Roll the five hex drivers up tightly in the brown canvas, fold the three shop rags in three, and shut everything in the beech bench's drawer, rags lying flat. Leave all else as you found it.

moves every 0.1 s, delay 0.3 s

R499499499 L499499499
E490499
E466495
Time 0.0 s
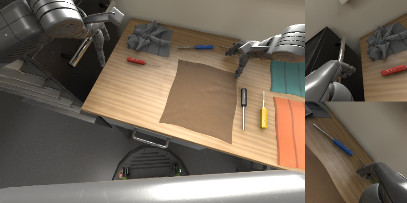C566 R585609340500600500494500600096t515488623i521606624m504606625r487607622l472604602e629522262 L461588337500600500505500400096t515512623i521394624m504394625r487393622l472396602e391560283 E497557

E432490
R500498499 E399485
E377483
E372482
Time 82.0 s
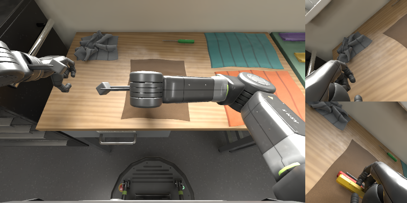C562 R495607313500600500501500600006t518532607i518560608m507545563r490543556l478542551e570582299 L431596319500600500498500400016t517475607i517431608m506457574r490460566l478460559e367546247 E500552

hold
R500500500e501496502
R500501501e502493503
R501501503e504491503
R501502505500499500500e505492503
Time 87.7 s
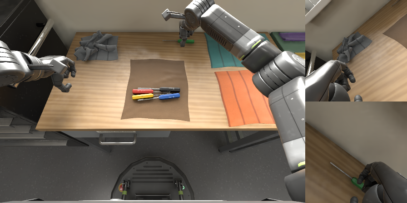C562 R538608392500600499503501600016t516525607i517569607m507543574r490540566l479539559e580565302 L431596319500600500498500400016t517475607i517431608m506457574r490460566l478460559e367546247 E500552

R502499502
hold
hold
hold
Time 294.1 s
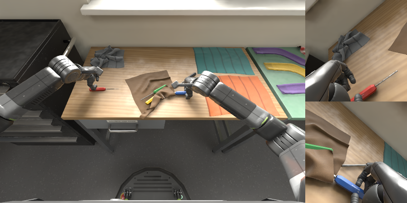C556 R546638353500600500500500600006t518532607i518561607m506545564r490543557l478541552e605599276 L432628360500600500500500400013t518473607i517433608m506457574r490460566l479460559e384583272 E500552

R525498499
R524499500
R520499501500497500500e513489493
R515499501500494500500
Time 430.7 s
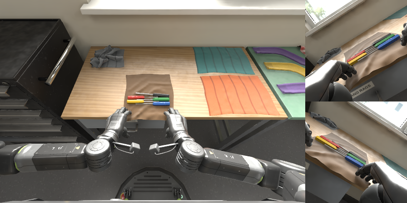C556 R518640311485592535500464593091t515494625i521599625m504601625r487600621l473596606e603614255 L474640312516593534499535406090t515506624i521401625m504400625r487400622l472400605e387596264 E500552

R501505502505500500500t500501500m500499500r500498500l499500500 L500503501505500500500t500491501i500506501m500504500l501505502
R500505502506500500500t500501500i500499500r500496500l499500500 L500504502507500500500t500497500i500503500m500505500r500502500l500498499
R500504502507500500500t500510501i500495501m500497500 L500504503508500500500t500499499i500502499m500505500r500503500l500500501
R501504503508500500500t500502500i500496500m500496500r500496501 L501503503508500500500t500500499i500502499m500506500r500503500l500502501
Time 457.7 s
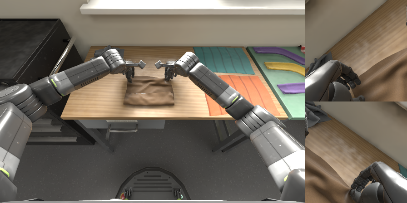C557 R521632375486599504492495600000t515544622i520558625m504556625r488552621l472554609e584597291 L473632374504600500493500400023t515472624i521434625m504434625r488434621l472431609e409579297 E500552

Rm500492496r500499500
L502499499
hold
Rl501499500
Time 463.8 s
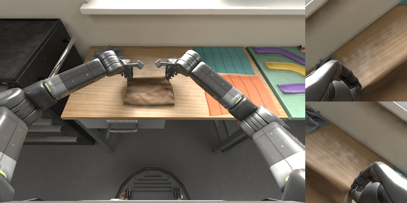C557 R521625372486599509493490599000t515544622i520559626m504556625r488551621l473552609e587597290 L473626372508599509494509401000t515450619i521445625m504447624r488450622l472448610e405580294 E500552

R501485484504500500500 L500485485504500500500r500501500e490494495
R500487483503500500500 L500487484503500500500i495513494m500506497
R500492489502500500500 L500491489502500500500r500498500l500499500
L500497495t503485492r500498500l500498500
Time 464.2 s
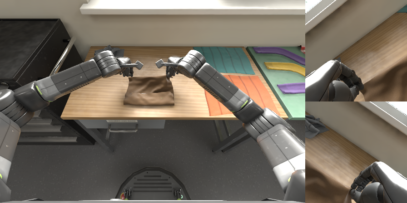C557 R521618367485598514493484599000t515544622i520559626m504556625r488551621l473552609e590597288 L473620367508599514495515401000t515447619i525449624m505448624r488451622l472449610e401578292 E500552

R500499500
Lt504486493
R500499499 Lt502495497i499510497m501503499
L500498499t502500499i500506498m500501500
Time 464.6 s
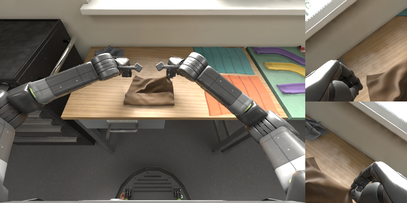C556 R521617365485598516493483598000t515544622i520559626m504556625r488551621l473552609e591598287 L473618364508598516495516401000t514447619i522447625m504448624r488449621l472447609e399578291 E500552

L501499500t501507501i500501500m500496501r500495501l499495500
L502500502499500500500t499521503i501487502m499488501r500485501l499490501
L505503505498500501500t499532504i500480502m499482502r500482500l500481500
L507504508497500501500t499528503i500481501m500482501
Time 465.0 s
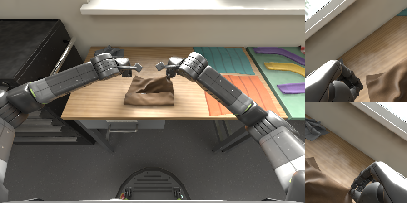C556 R521617364485598516493483598000t515544622i520559626m504556625r488551621l473552609e591598287 L473618364508598516495516401000t514449619i523447625m504449624r487449622l472447610e399578291 E500552

L507505510496500501500t500515501i499489499m501488500r500491499l501492499
L508504510496500501500r500493500l501494499
L508505510496500502500t501501501
L508505510496500502500r500498500
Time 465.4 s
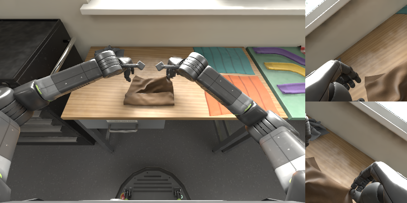C556 R521617364485598516493483598000t515544622i520559626m504556625r488551621l473552609e591598287 L475620367507599512494513401036t513480623i523427627m503429626r487431622l472428610e402578293 E500552

L508504510496500501500i499500499
L508505509496499501500t501499501i499501499
L507506508497500501500
L506507507498500501500t501499500
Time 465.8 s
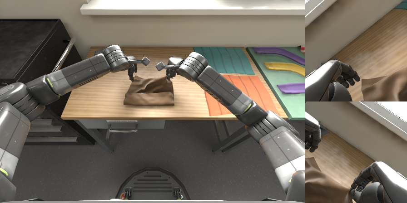C556 R521617364485598516493483598000t515544622i520559626m504556625r488551621l473552609e591598287 L478623372505600505494505400042t514482624i522425626m504425625r487425622l473424609e410578298 E500552

L504508505499500501500
L502511502
L501513500500500500500
L501513499
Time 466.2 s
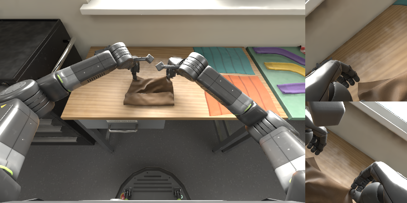C556 R521617364485598516493483598000t515544622i520559626m504556625r488551621l473552609e591598287 L481626375503600501494501400040t515481624i521425625m504425625r487425622l473424609e415578300 E500552

L501511499
L500509499
L500507499
L500506499
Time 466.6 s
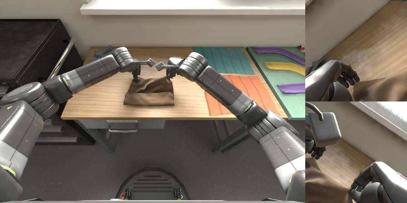C556 R521617364485598516493483598000t515544622i520559626m504556625r488551621l473552609e591598287 L481632375503600501494501400040t515481624i521425625m504425625r487425622l473424609e417581300 E500552

L500503500
L500502499
L500500499e500497501
hold
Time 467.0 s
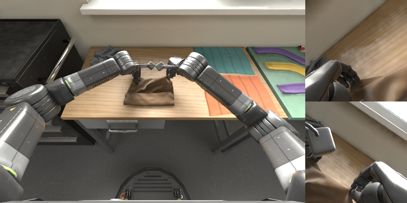C556 R521617364485598516493483598000t515544622i520559626m504556625r488551621l473552609e591598287 L481635376503600501494501400040t515481624i521425625m504425625r487425622l473424609e417582299 E500552

hold
hold
hold
L500500499
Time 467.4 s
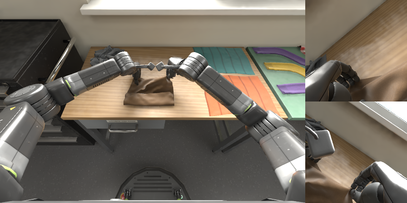C556 R521617364485598516493483598000t515544622i520559626m504556625r488551621l473552609e591598287 L481635376503600501494501400040t515481624i521425625m504425625r487425622l473424609e417581300 E500552

L500501499
L500502499
L500502499
L500503499
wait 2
Lr500501500l500501500
Lt500496500i500502500r500504500l500504500
L500503497t501486498i500507499m500503500r500505500l500505500
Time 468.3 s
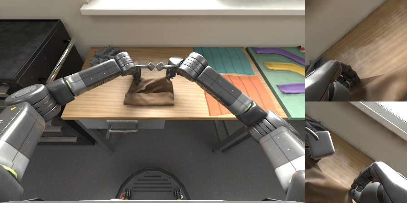C556 R521617365485598516493483598000t515544622i520559626m504556625r488551621l473552609e591598287 L481635376503600501494501400040t515481624i521426625m504426625r487425622l473424609e417582300 E500552

Lt502474493i499513497m500507498r500504500
L499503497t503467488i499518495m500510497r500504500l500503500
L499502496t502476490i499515496m500509498r500504500l500504500
Lt501488496m500507500r500505500l500505500
L500500497t501492498i500509498m500505501r500505500l500506500
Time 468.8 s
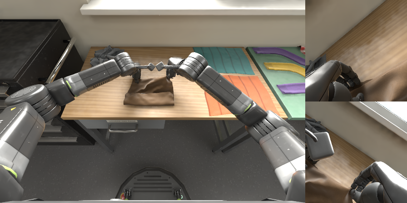C556 R521617365485598516493483598000t515544622i520559626m504556625r488551621l473552609e591598287 L481636375503600501494501400005t517457618i520439622m504433622r487431622l473429609e417582300 E500552

L500500497500500500500i500510498m500504500r500505500l500505500
L500501497t501494498m500504500r500505500l500505500
R500499499 L500501497t500495499r500505500l500504500
L499502496500500500500l500503500
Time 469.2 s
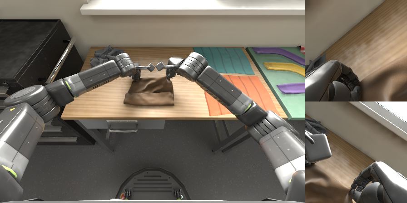C556 R521617365485598516493483598000t515544622i520559626m504556625r488551621l473552609e591598287 L481636375503600501494502400000t517452618i520440624m504440623r487437622l472436609e416582299 E500552

L499502496t501491496i500512496m500504499r500503500l500503500
L499502496500500500500t501489496i500514496m501505499
Lt501490496
L500501497r500501500l500501500
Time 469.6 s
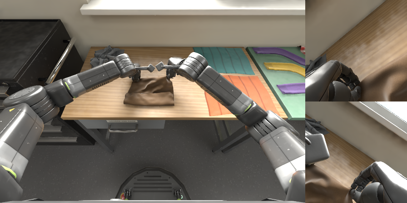C556 R521617364485598516493483598000t515544622i520559626m504556625r488551621l473552609e591598287 L481636374504600502494502400000t517452619i521440624m504441623r487442622l472440609e416582299 E500552

Lt500492497i499513496m500504499r500502500l500502500
L500501498t499495499i499511497r500502500
Lt499498499i499509497m500503499r500502500l500502500
Lt499500501i500508498m500502500r500502500l500502500
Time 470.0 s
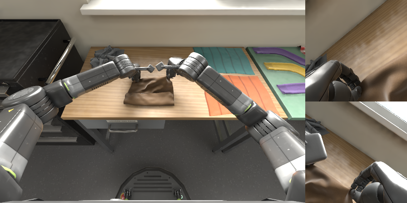C556 R521617364485598516493483598000t515544622i520559626m504556625r488551621l473552609e591598287 L481636374504600502494503400000t517453619i521440625m505442624r487444622l472442609e415582299 E500552

Lt499503502i500506498m500501500
Lt499504502i500505499
Lt499504501i500503499r500501500
Lt499503501l500501500
Lt500499500i500502499
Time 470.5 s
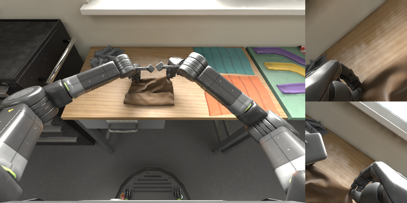C556 R521617364485598516493483598000t515544622i520559626m504556625r488551621l473552609e591598287 L481636374504600502494502400000t516457622i521443625m504444624r487447622l472445609e415582299 E500552

Lt501492498i500505499m500502500
Lt502485494i499508497m500504499
Li499509497r500501500
Lt501486494m500504499l501501500
Lm500503499
Lt502486494i500510497m500503499r500501500
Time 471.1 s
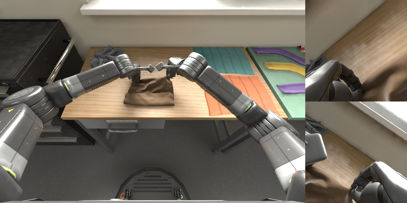C556 R521617364485598516493483598000t515544622i520559626m504556625r488551621l473552609e591598287 L481636374504600502494502400000t515458623i521445625m504446624r487448622l472446609e415582299 E500552

hold
Lt502485494m500503499
Ll500501500
Lr500501500
L498496498501500499500i499510496m500504499
L496488498502500498500
L494483498503500496500
L494482496503500496500t502484494
L494485494503500496500l500501500
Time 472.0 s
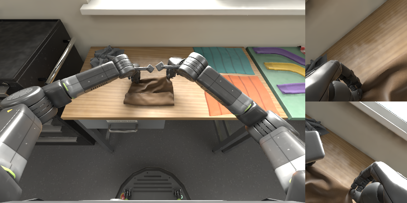C556 R521617364485598516493483598000t515544622i520559626m504556625r488551621l473552609e591598287 L481635373505600503494503400000t515458623i522445625m504447624r487450622l473448609e415582298 E500552

L494486493503500496500
L494486492503500495500i498511496m500504498r500501500
L494486491503500495500
L494487490503500497500i499512496
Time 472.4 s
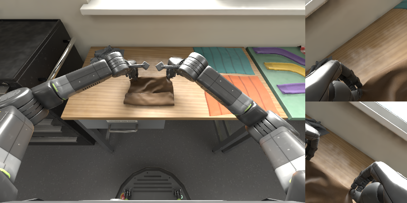C556 R521617364485598516493483598000t515544622i520559626m504556625r488551621l473552609e591598287 L478627372511599508495509401000t516457623i522445625m504447625r487450622l473449609e408581295 E500552

L495488489503501499500t502484493
L496489489503501499500l500501500
L498490490502500500500m501504498r500501500
L500491490502500500500e494496498
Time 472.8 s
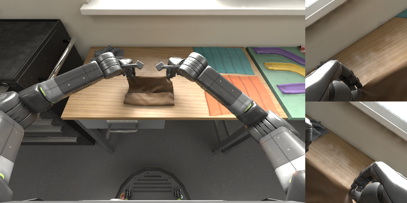C556 R521617364485598516493483598000t515544622i520559626m504556625r488551621l473552609e591598287 L476622368516598512495513401000t515457623i522445626m504447625r487451622l473449609e402581292 E500552

L500492491502500500500
L500495493
L501497497501500500500
hold
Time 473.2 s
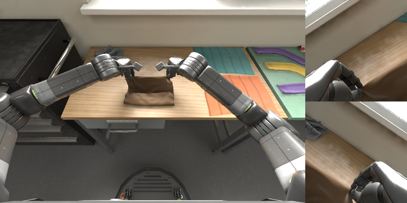C556 R521617364485598516493483598000t515544622i520559626m504556625r488551621l473552609e591598287 L475618364516597516495517402000t515457623i522445626m504447625r487452622l472450609e399580290 E500552

L500499499
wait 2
R500496495502500500500 L500496496501500500500
R500494490503500500500 L499493492502500499500
R500493486503500500500 L499492488503500499500
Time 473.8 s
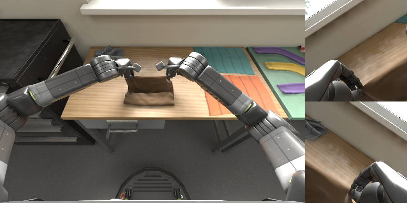C556 R521617364485598516493483598000t515544622i520559626m504556625r488551621l473552609e591598287 L475618364516597516495518402000t515457623i522445626m504447625r487452622l472450609e398580290 E500552

R500493485504500501500 L499492486504500500500
R500493484504500501500 L500493484504500500500
R499494483504500500500 L499494483504500500500
R499496481505500500500 L499496483505500500500
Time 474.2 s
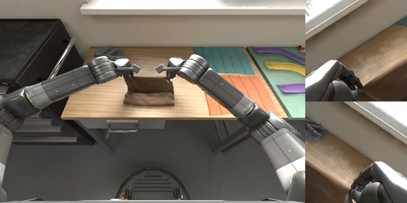C556 R521615360485597520493479598000t515544622i520559626m504556625r488551621l473552609e594599285 L475616360517597520495521402000t515457623i522445626m504447625r487452622l472450609e396580287 E500552

R500497480505500500500 L499497482505500500500
R500498480505500500500 L499498481505500500500
R499499480505500500500 L500499480505500500500e492502490
R499502480505500501500 L499502481505500499500
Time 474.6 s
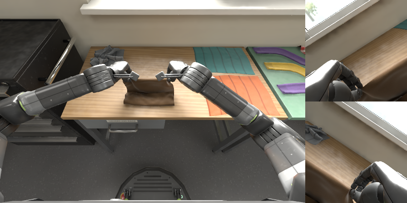C556 R521613354484595527494472596000t515545622i520559626m504556625r488551621l473552609e596601281 L475614354517595526495527404000t515457623i522445626m504447625r487452622l472450609e393582283 E500552

R500503481504500501500 L499503482505500499500
R499505482504500500500 L499504482504500500500
R499505483505500500500e506506489 L500504483504500500500
R500506485504500500500 L499506486504500500500
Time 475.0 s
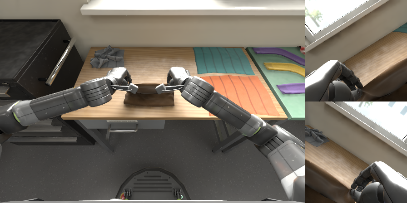C556 R521613346484593534494465593000t515545622i520559626m504556625r488551621l473552609e598605275 L474614347518593533495534406000t515457623i522445626m504447625r487452622l472450609e389584279 E500552

R500507486504500500500 L499507487504500500500
R499507488504500500500t503523488 L499506488504500500500
R499506490503500500500 L500506490503500500500
R500503494 L500503494
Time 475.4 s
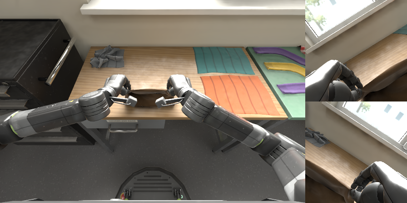C556 R520615340484591539494460591000t515545622i520559626m504556625r488551621l473552609e601607270 L474616340518590539495540409000t515457623i522445626m504447625r487452622l472450609e388587275 E500552

hold
hold
hold
hold
